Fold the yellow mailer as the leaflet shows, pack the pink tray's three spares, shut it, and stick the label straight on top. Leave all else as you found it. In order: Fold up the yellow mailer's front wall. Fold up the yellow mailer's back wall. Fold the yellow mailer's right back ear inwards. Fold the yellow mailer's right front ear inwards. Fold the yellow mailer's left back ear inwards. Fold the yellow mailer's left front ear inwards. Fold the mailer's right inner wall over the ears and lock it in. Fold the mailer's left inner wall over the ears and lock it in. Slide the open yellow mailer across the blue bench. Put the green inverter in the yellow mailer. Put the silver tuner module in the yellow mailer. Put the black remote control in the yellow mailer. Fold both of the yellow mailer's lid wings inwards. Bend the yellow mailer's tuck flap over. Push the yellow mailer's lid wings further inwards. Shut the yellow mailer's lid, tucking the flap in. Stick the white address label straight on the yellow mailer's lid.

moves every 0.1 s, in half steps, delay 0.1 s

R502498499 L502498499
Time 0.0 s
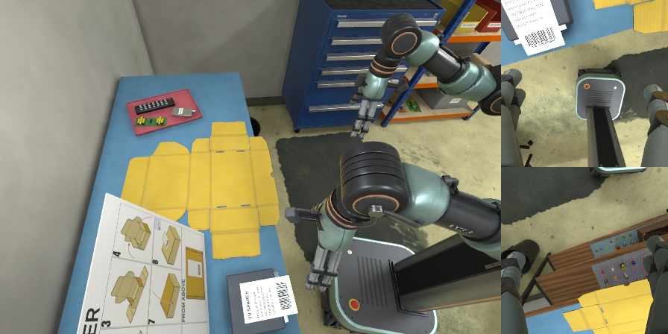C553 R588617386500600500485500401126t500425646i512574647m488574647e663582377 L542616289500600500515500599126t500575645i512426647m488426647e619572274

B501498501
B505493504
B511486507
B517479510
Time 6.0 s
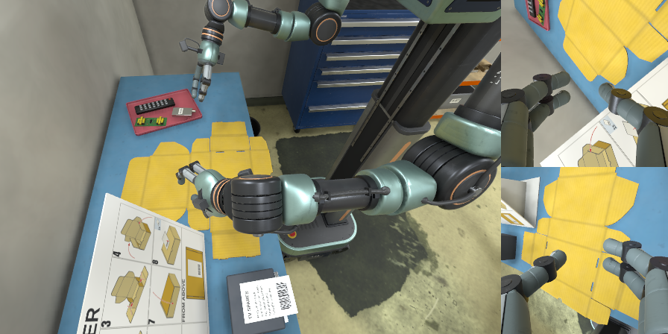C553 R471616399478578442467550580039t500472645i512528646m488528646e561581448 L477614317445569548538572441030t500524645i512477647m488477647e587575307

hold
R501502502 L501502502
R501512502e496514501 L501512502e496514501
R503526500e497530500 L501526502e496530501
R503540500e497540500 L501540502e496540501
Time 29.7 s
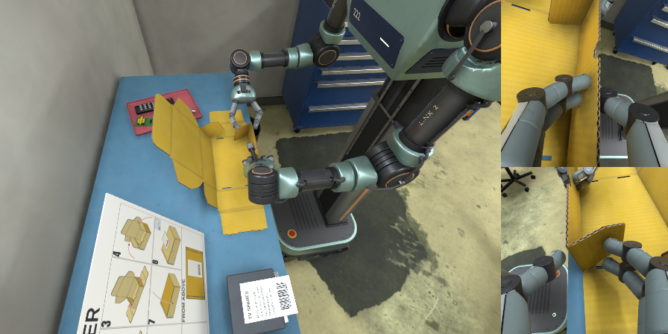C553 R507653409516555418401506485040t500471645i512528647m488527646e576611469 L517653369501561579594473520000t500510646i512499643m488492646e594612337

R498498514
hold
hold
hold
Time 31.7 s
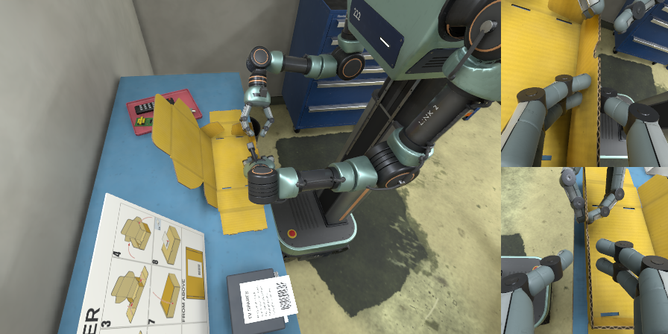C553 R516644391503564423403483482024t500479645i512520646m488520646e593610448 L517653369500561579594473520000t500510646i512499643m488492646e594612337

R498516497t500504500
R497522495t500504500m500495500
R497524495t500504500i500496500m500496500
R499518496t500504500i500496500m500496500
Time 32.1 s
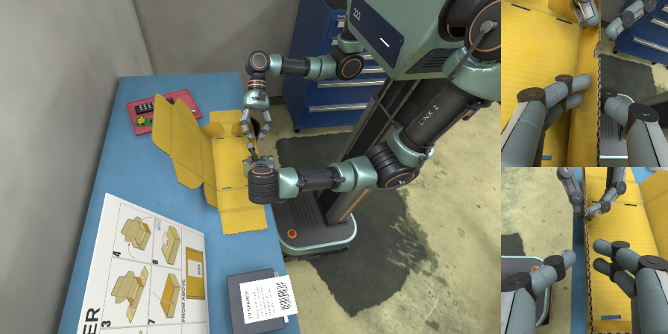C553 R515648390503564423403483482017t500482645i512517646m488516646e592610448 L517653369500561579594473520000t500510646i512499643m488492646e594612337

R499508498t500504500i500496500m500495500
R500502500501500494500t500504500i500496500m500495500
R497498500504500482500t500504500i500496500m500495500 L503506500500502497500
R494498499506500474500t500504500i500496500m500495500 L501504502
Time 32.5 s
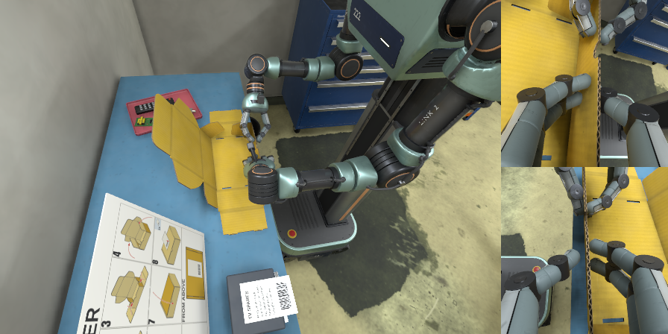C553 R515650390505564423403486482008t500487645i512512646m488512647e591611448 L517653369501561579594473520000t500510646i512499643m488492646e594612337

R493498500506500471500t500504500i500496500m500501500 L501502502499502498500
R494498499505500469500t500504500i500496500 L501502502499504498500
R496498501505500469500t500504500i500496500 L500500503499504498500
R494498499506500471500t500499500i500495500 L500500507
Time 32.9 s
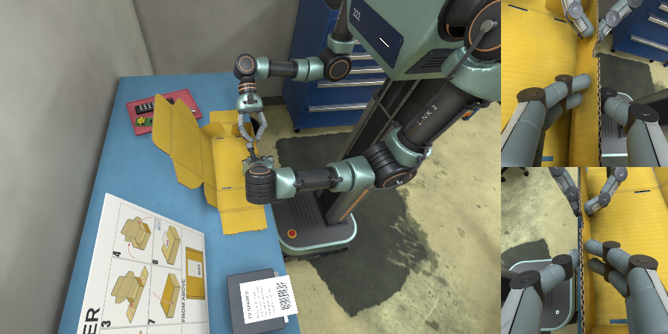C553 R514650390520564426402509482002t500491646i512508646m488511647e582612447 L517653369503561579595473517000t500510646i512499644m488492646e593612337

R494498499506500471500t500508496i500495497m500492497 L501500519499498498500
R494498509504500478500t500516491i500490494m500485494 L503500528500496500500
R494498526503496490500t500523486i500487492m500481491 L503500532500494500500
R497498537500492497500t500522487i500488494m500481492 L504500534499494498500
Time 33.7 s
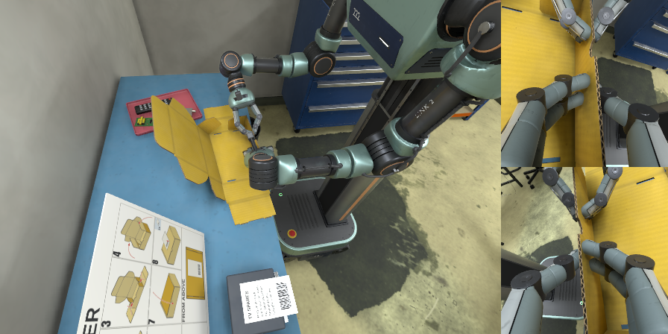C553 R512650398536562430407528477000t500493644i512505645m488511647e569612453 L517653378500561579594472522000t500510646i512498644m488493645e595612346

hold
R502498506
hold
hold
R502504503 L505500497496496512500t500488495i500506498m500510496
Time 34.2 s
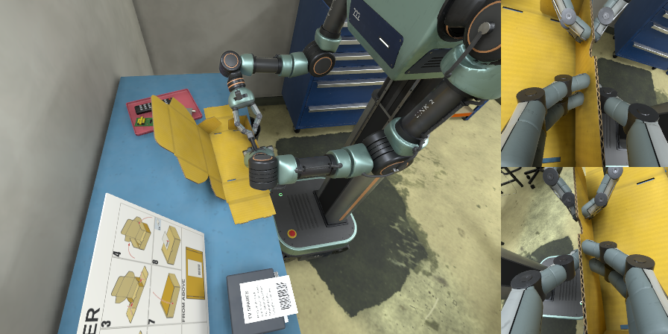C553 R512650398536562430407528477000t500493644i512505645m488511647e569612454 L517653378500561579594472522000t500510646i512498644m488494645e595612347

R502508503 L507500500495494523500t500500499i500501500m500501500
R504512502501502502500 L511500502495494528500t500502500i500499500m500498500
R503516500 L513494501495494528500t500503500i500498500m500497500
R500516500502502499500i500490496 L516462484495496523500t500504500i500497499m500496499
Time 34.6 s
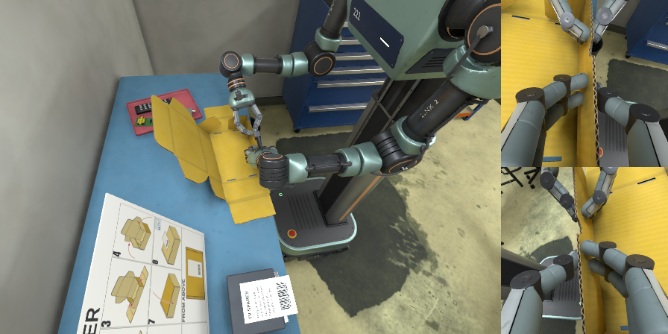C553 R512650398535562429407527477000t500492645i512504644m488510646e569612454 L517653379488562578596486526001t500512646i512496645m488492646e602611349

R500514500 L518432463495498521500t500507500i500492500m500492500
Ri500492497m500483493 L510432439497500517500t500507499i500489500m500490500
L498450421499504513500i500489501m500493501
L485474410503506510500i500493501
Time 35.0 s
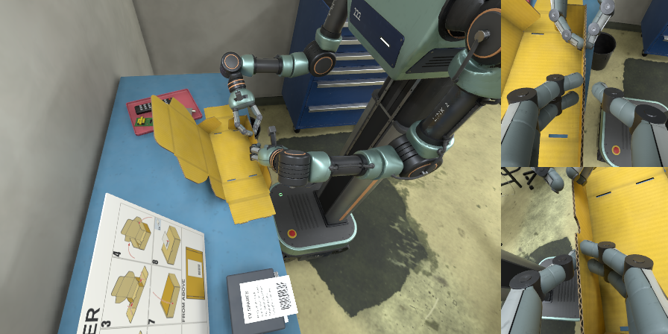C553 R512651398535561429406527477000t500491645i512503645m488510645e569612454 L520642371477562575596502528014t500518646i512488645m488485646e611611342

L476494404506506508500i500497501
L474504401506506508500
L476504404506504508500
L478504403505504507500
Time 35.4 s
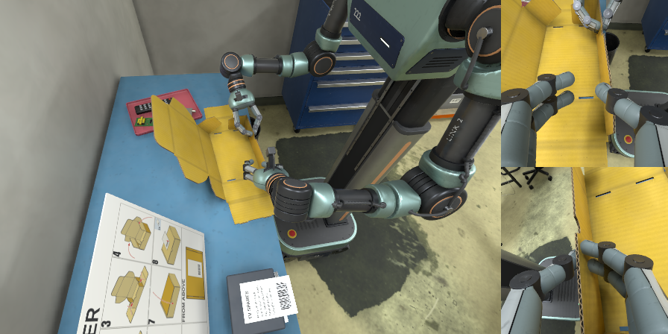C553 R512651397535561429406527478000t500491645i512503645m488509645e569612454 L515640350477558578597508523022t500520645i512481646m488481646e608608315

L479504412505506507500
L486502446
L495500486
L501498502
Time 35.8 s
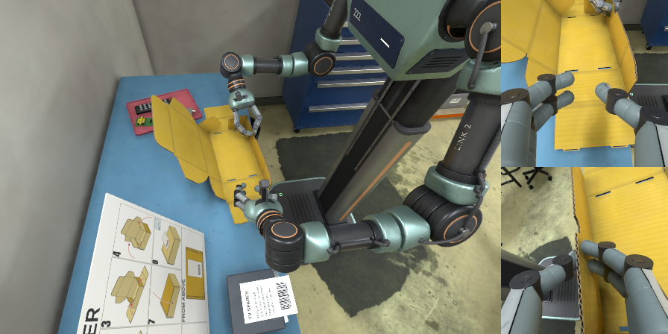C553 R511651397535562429406527478000t500491645i512503645m488509645e569612454 L511640332477554581597511520022t500520645i512481646m488481646e602603301

hold
L494502499t500504500i500495500m500495500
L464516491498498504500t500509500i500491500m500491500
L431532483497496510500
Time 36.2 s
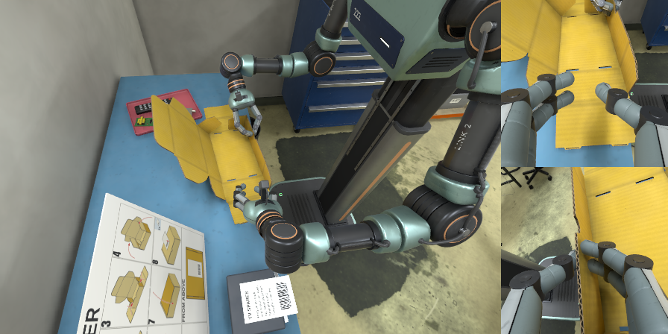C553 R512651397535561429406527478000t500491645i512503645m488509645e569612454 L510641332477554581597511520023t500521645i512481646m488481646e601603301

L416540479494496512500m500494500
L415540477494496512500t500502500
L414538480494496512500
L419536489496500512500
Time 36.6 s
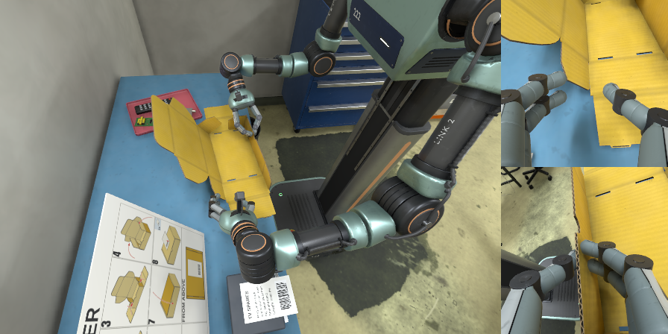C553 R511651397535561429406527478000t500491645i512503645m488509645e569612454 L493649328471554579596519522039t500529645i512473647m488472646e585604306

L439534521503510515500
L461528555509518513500
L496510557513506491500
Rt500523487i500492496 L525492541516490467500
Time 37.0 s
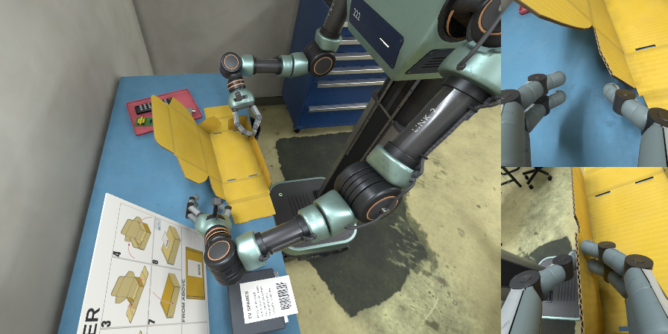C553 R511651397535562429406527478000t500491645i512503645m488509645e569612454 L479656332471548583594529516040t500529645i512472647m488472646e565599312

L539486534517480456500
L539486534519476454500
L526492530521474451500
L513500528521472446500
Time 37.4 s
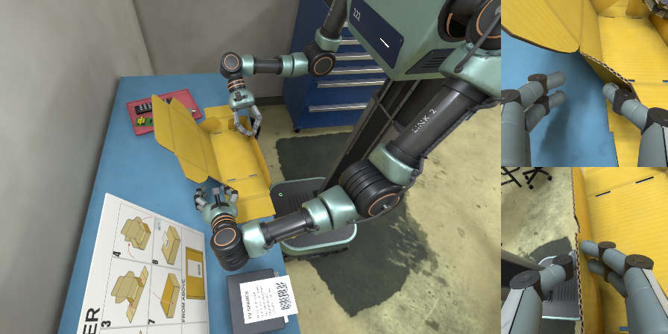C553 R512651397535562429406527478000t500492645i512503645m488509645e569612454 L486654340474545585595497530039t500528645i512472647m488472646e572604315

L506502533520474452500
L502500538516480467500t500501501
L495496541506500501500
L489494540495520538500t500502501
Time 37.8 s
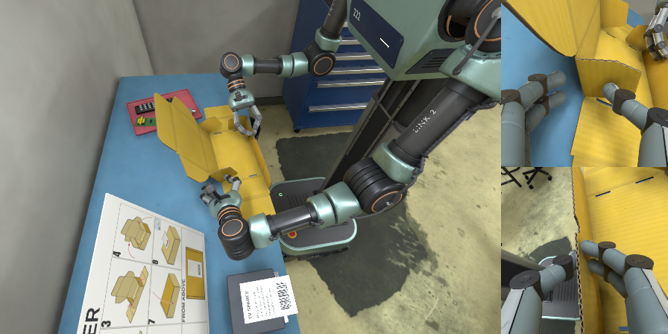C553 R511651397535562429406527478000t500491645i512503645m488509645e569612454 L487654347474542587581462544039t500528645i512472647m488472646e576606319

L488492535492528557500
L489494530491530560500
L489494525491530560500
L489492523492530562500
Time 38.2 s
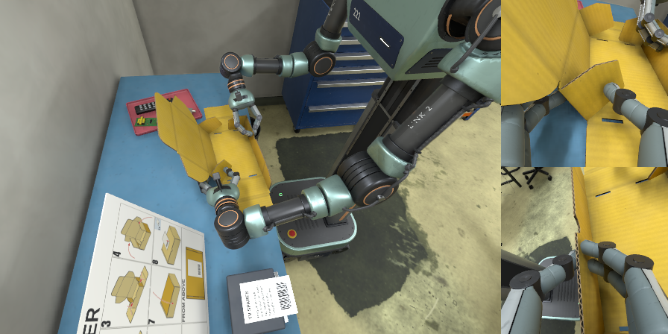C553 R512651397535561429406527478000t500492645i512503645m488509645e569612454 L485653355476537590596496528041t500530646i512472647m488472646e572606322

L493492522492528562500
L497494520494526563500t500499499
L497494517494526563500
L499496516496524560500t500498499
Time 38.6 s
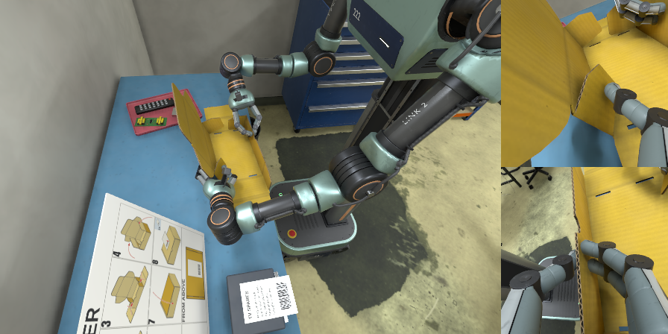C553 R511651397535562429406527478000t500492645i512503645m488509645e569612454 L484652359480530593591542507042t500531646i512472647m488472646e567604324

L498496511498516538500i500501500
L499498506499506516500
Lt500498500
hold
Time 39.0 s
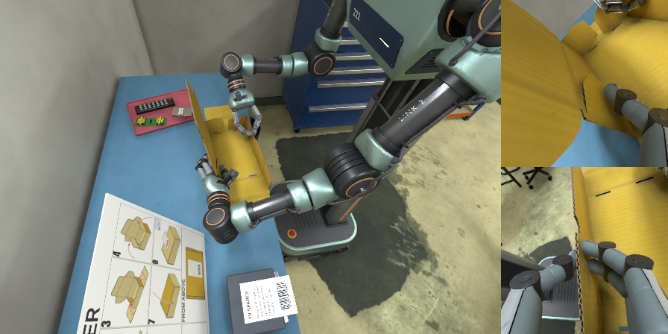C553 R511651397535561429406527478000t500491645i512503645m488509645e569612454 L483651361483526595575566496041t500530645i512472647m488472646e563602325

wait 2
Ri500493497
hold
L502498499500498497500
L503500493501490474500i500502500
L504502488503480449500
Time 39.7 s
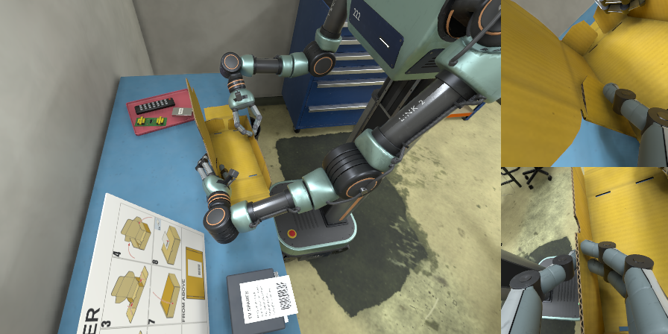C553 R511651397535561429406527478000t500492645i512503645m488509645e569612454 L483651361482526595576565496040t500529645i512472647m488472646e563602325

L504504485504474436500
L507504483506470432500i500501500
L508504480506470432500
L510504476507468434500i500499500
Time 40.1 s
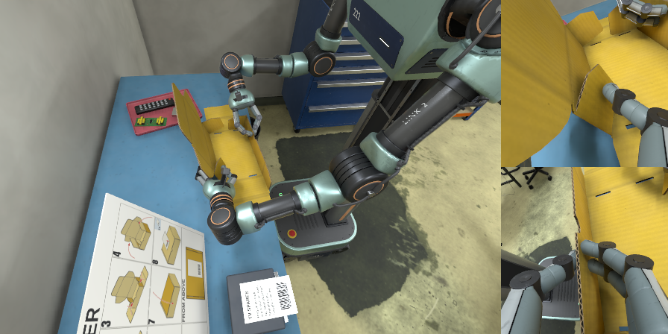C553 R511651397535561429406527478000t500492645i512503645m488509645e569612454 L484652358478533592596526513039t500529645i512473647m488472646e568604324

L512506472510468434500
L516506467511468436500
L520506452509466437500t500501500
L524506441509468440500
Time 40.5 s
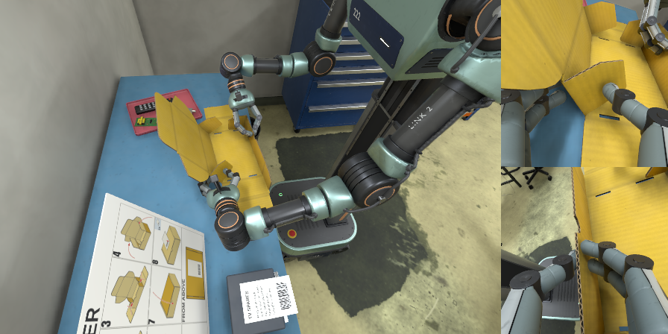C553 R511651397535561429406527478000t500492645i512503645m488509645e569612454 L486654351475539588590477536039t500528645i512472647m488472646e574606321

L529500457501486470500
L532490487490506507500
L534486503486516525500
L533484506484520529500
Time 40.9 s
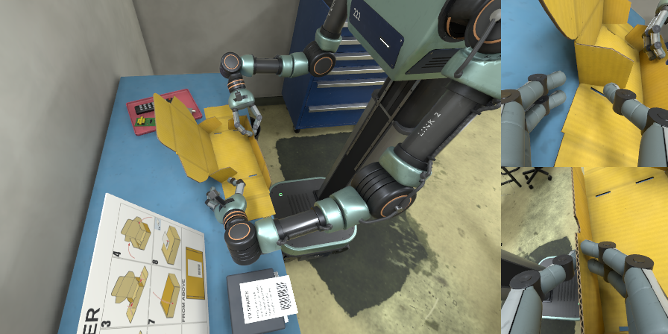C553 R511651397535562429406527478000t500492645i512503645m488509645e569612454 L492654343474546585578458546040t500529645i512472647m488472646e581607316

L536484506484520529500
L538484505484520529500
L542478507483520527500
L546470509484518526500
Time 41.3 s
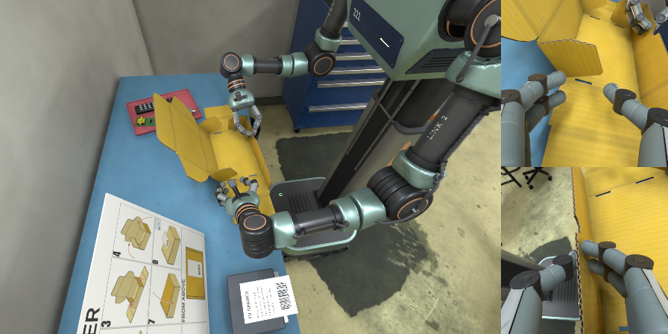C553 R511651397535561429406527478000t500492645i512504645m488509645e569612454 L500651343476551583591483537040t500529645i512472647m488472646e590608315

L559454514490514520500
L564440518495508511500
L544456513
L516482506
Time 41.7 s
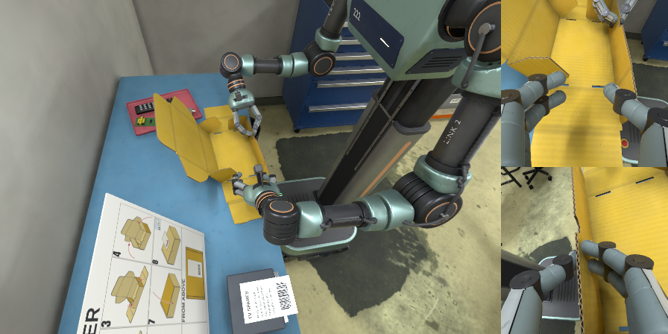C553 R511651397535561429406527478000t500492645i512504645m488509645e569612454 L512641346476554580596499529040t500529645i512472647m488472646e604607312

hold
Rt500523486i500494497
L500498503500500500500
L501498502
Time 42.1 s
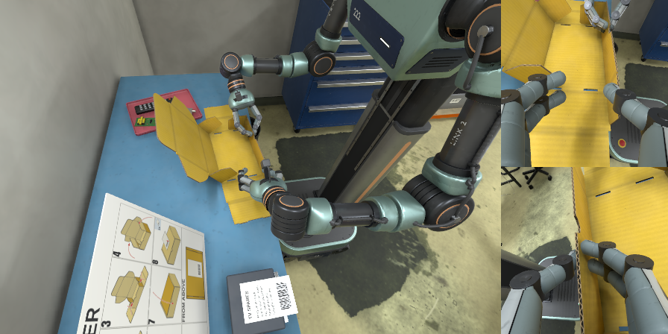C553 R511651397535561429406527478000t500492645i512504645m488509646e569612454 L514639346477554581596500528040t500529645i512472647m488472646e606607310

hold
L516500506
L550500518500498497500
L576500527501496494500
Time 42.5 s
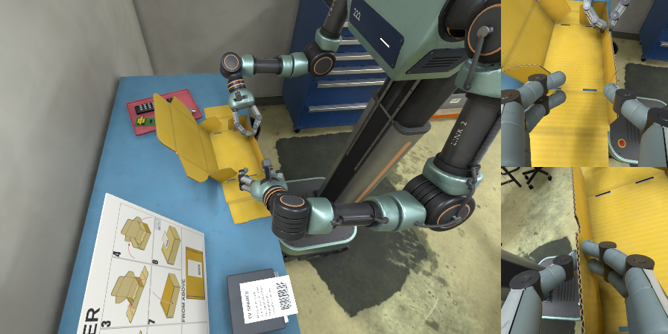C553 R511651397535562429406527478000t500492644i512504645m488509646e569612454 L516639347477554581596500528040t500529645i512472647m488472646e608606310

L585498530501496494500
L579506528502498496500
L564526521502498496500
L544548513502498496500
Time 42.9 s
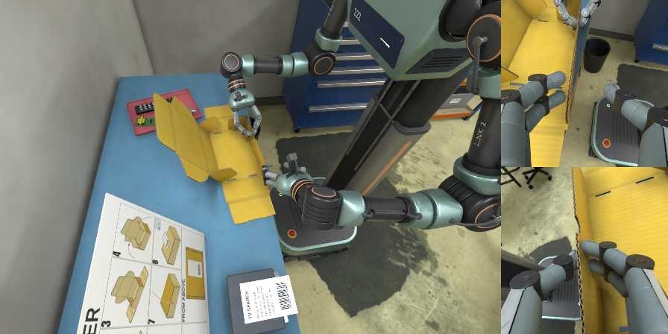C553 R512651397535562429406527478000t500492644i512504645m488510646e569612454 L533640352476555580595496531040t500529645i512472647m488472646e625602309

L521570505
L492568496
L461536486
L440510489
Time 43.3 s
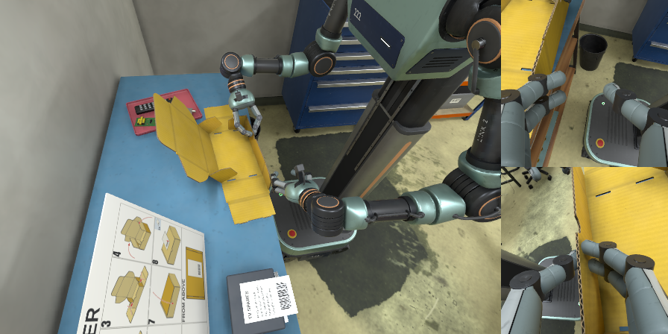C553 R512651397535562429406527478000t500492644i512504645m488510646e569612454 L538653353476554581595494532040t500529645i512472647m488472646e628603315

L434498500
L438496520
L452496539i500498500
L468498555
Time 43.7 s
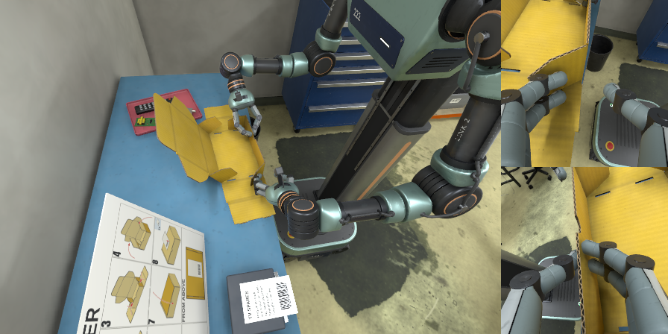C553 R511651397535562429406527478000t500492644i512504645m488510646e569612454 L524654354477554581595494531039t500529645i512474646m488472646e615608320

L485498565i500496501
L505498565
L522500563
L526500547
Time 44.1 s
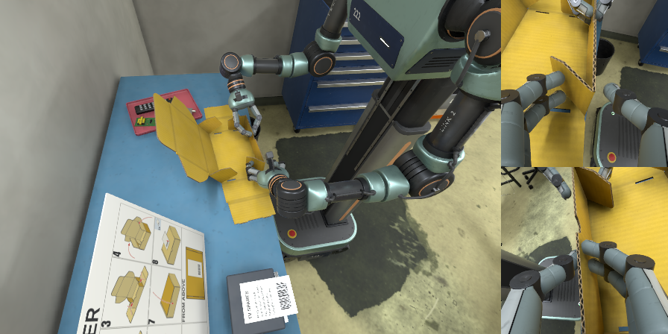C553 R511651397535562429406527478000t500492644i512504645m488510646e569612454 L521654367477554581595494532041t500529645i512471647m488472646e612611333

L517500524
Li500502500
Lm500503500
L494498485i500503499
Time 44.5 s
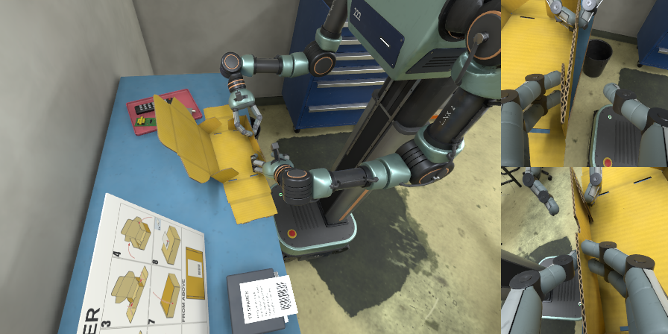C553 R512651398535562429406527477000t500492644i512504645m488510646e569612454 L524654373476554581595494532043t500529645i512469647m488470647e615611340

Ri500494498m500482492 L479496453i500504499m500504500
L477496426m500502500
L493496414
L506496429i500501500m500499500
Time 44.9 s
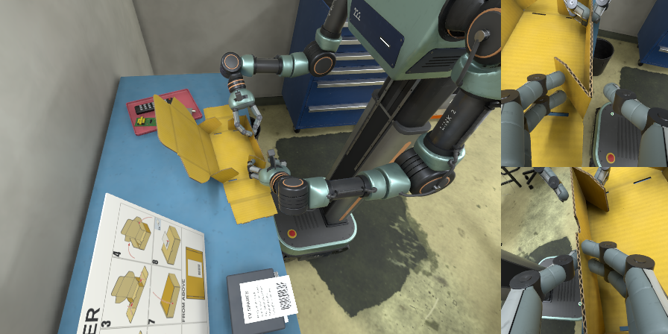C553 R512651398535561429406527478000t500492644i512504645m488510646e569612454 L521654364477554581595494531040t500529645i512472646m488473647e612611331

L507498465i500499500
Li500499500
hold
hold
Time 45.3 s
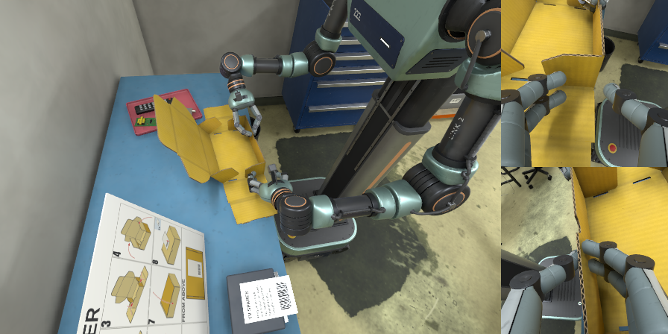C553 R511651397535562429406527478000t500492644i512505645m488510646e569612454 L521654354477554581595494531040t500529645i512472646m488472647e612609321

hold
hold
R506504501501500502500 L514478492503500500500t500506500i500494500m500494500
R510500500501500504500 L524458483508502504500t500509500i500491500m500491500
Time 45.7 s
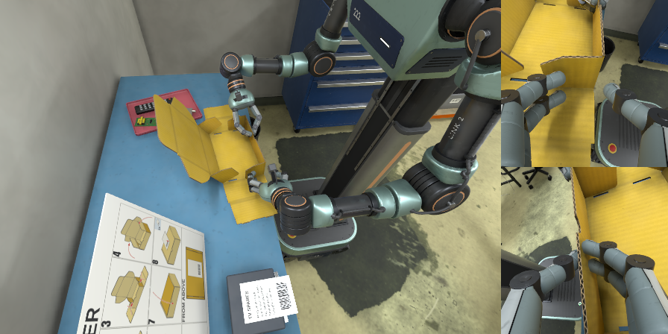C553 R511651397535562429406527478000t500492644i512505645m488510646e569612454 L521654355477554581595494531040t500529645i512472646m488472647e612609321

R522498499501500504500 L513456476517508510500
R533498498500498503500 L494464477529512516500
R536500499 L479470481536512519500
R534500503498498501500t500522487i500491496 L471476484534512517500
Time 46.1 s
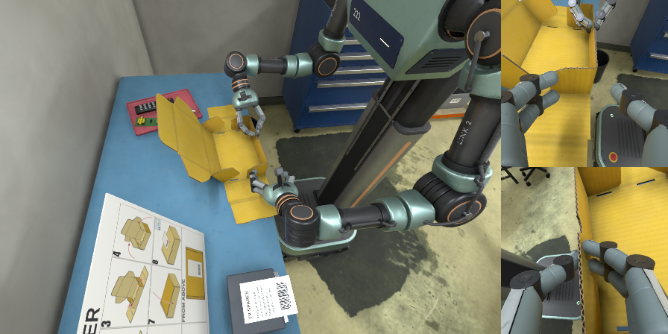C553 R515650397533563430406524477000t500493644i512505645m488510646e574612453 L523645350478541588597497526056t500538645i512464646m488464647e613606312

R535500504 L459476487530510515500
R533500506500496500500 L450478492524508513500
R535500507 L444480498513506508500
R532498507 L448486503
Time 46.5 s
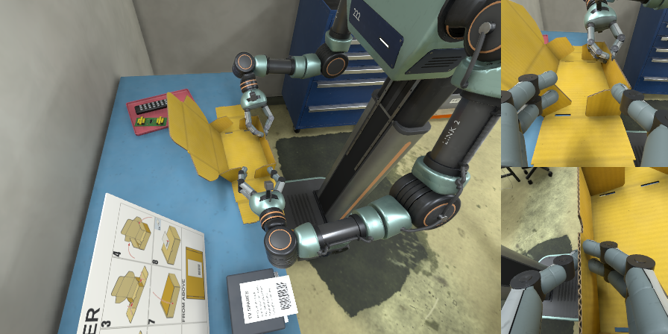C553 R523651398534563430406522475000t500493644i512505645m488510646e581612453 L514639347482517597598503518058t500538645i512463646m488463647e598607312

R521498505499498498500 L469492505
R508500501
R503500500
hold
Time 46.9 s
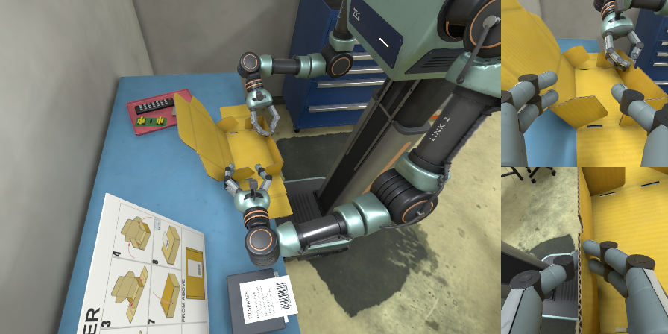C553 R527651398535563430406523474000t500493644i512505645m488510646e585612454 L507638348483516597598503517058t500538645i512463646m488463647e590607313

hold
hold
R501500502
R502500503
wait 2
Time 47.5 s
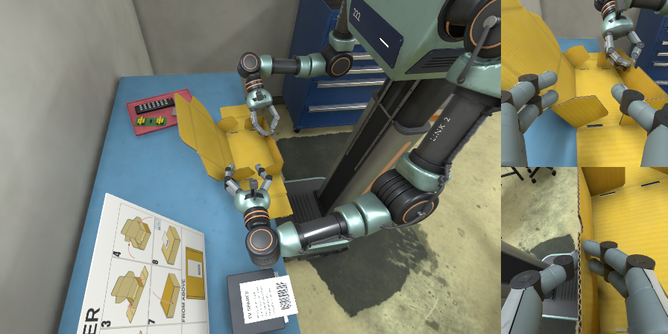C553 R527651399535563430406523474000t500493644i512505645m488510646e585612454 L507638348483516597598503517058t500538645i512463646m488463647e591607313

hold
R504500499502508499500
R507500500502516499500
R510500500500518500500
R510500500500516500500
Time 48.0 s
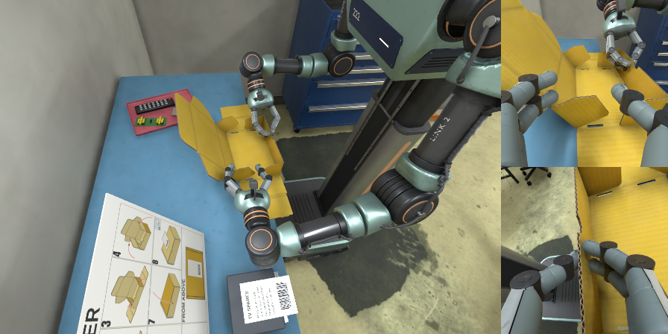C553 R527651398531563429405523479000t500493644i512505645m488510646e588611455 L507638348483516597598503517058t500538645i512463646m488463647e591607313

R506500498499510498500
R502500499 L500498500
hold
Rt500521488m500480491
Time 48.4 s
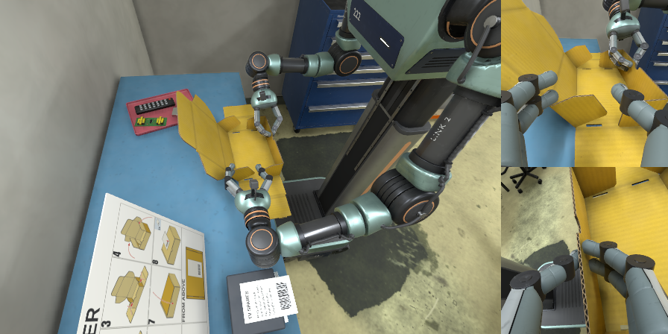C553 R528651398525563426403522486000t500493644i512505645m488510646e592611455 L507638348482516597598503517058t500538645i512463646m488463647e591607313

hold
L502498503
R502500499502502499500 L497500510
R504500495502504499500 L493502517501502502500
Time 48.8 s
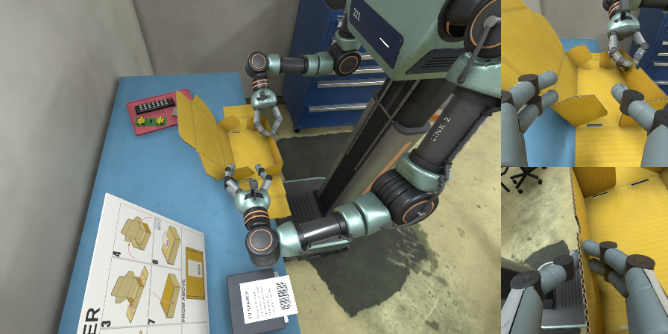C553 R528651398525563426403523487000t500493644i512505645m488510646e592611456 L507638348483516597598503517058t500538645i512463646m488463647e591607313

R504500492 L492502520
R501500492499504498500 L491500519500502500500
L495500511
hold
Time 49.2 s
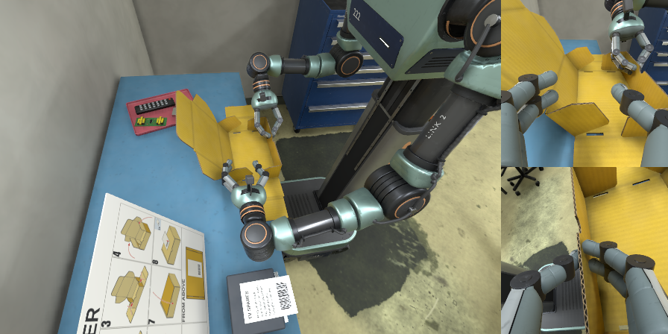C553 R528651396523563426403523489000t500493644i512505645m488510646e593611454 L505638352484515598599504516058t500538645i512463646m488463647e588608316

hold
hold
R503500500 L500502514
L500508527500498500500
L506516525
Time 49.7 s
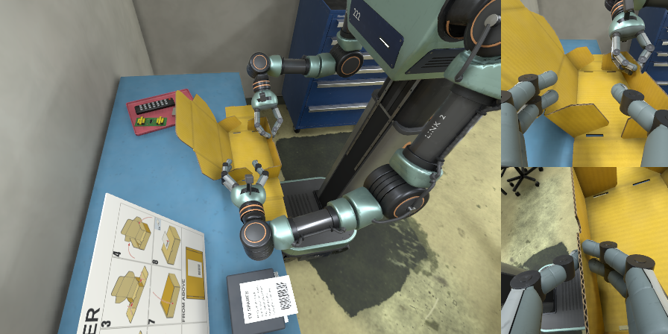C553 R528651396523563425403523489000t500493644i512505645m488510646e593611454 L505639353484515598599503516058t500538645i512463646m488463647e588608317

L514520517
L523516511498500501500
L530508508
L535506507500500503500
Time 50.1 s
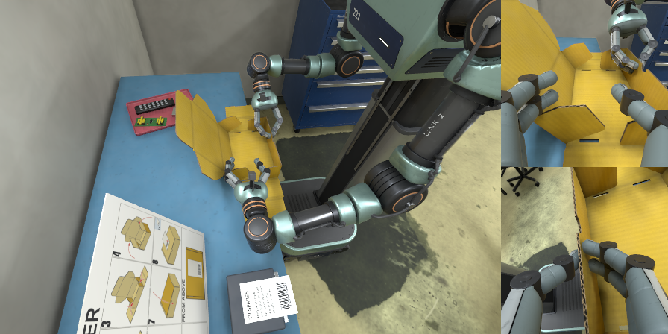C553 R528651396523563425403523489000t500493644i512505645m488510646e593611454 L507643357483515597599504517058t500538645i512463646m488463647e590609320

L535506507
R500500500500498500500 L533510506
R499500498500496500500 L533516506500500500500
R499500498502496499500 L525526504497502507500m500502500
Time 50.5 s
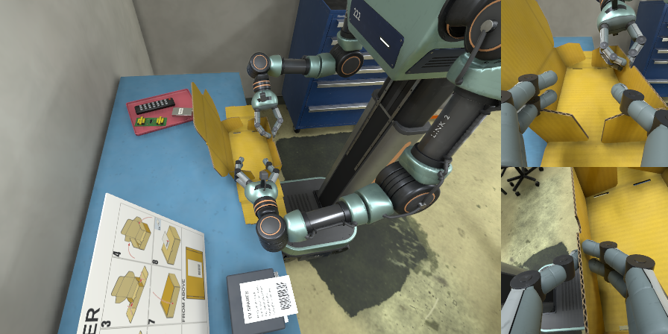C553 R528651396523563426403523489000t500493644i512505645m488510646e593611453 L514644358483515597598506517059t500538645i512463646m488462647e597610320

R497500500502496499500 L517532503496502512500
L508526501497502507500
hold
R501500502499500498500 Lt500506501
